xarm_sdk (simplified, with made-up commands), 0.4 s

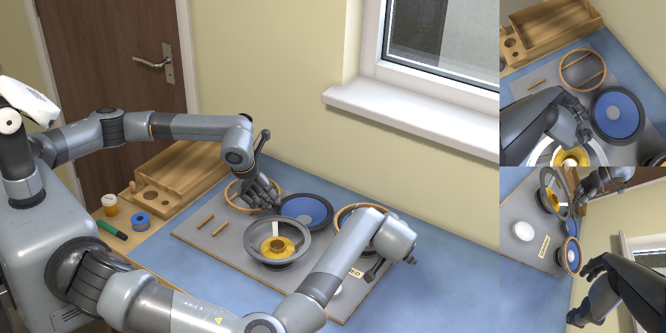R 718 -349 189, 62 -11 -78, 23 97 5, 67, tips 17 5 124, 27 88 125, 6 89 125, -13 40 66. L 644 21 119, 42 -56 -71, 8 -76 65, 16, tips 17 -31 123, 25 -64 125, 6 -63 124, -13 -40 67. Base. Camera -146 -1007 1193, 46 66 -59, 80 -60 -4
right.set_servo_cartesian([718.2, -348.5, 188.7, 176.1, 38.6, 164.0])
right.set_gripper_position(593)
right.move_thumb(16.9, 5.0, 124.0)
right.move_index(27.3, 88.1, 124.8)
right.move_middle(5.6, 88.8, 124.6)
right.move_ring(-13.1, 40.0, 66.2)
left.set_servo_cartesian([644.3, 20.5, 119.1, 137.7, -15.9, 20.2])
left.set_gripper_position(145)
left.move_thumb(17.2, -30.6, 123.5)
left.move_index(25.0, -63.8, 124.6)
left.move_middle(5.6, -63.2, 124.4)
left.move_ring(-13.1, -40.2, 66.5)
base.move(0.0, 0.0, 0.0)

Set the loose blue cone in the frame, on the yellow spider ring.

right.set_servo_cartesian([718.2, -348.4, 188.7, 176.1, 38.7, 164.0])
right.move_thumb(17.1, 5.0, 124.1)
right.move_index(27.2, 88.1, 124.8)
right.move_middle(5.6, 89.0, 124.6)
right.move_ring(-13.1, 40.0, 66.1)
left.set_servo_cartesian([652.7, 33.2, 110.3, 134.0, -10.0, 36.6])
left.set_gripper_position(149)
left.move_thumb(17.2, -30.4, 123.5)
left.move_index(24.9, -64.0, 124.6)
left.move_middle(5.6, -63.5, 124.8)
left.move_ring(-13.1, -40.3, 67.1)
base.move(-0.1, 0.0, 0.0)
